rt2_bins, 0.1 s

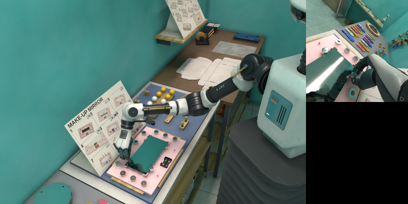R 490 -393 79, 0 0 -100, 67 75 0, 13, tips 15 32 125, 24 61 125, 7 59 126, -10 43 56, -22 42 51. Base. Camera 664 447 1024, -28 -75 -60, -93 37 -3

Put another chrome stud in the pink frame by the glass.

0 129 128 127 128 128 128 254 128 128 128 128 128 128 128 128 128 128 128 128 128 128 128 128 128 128
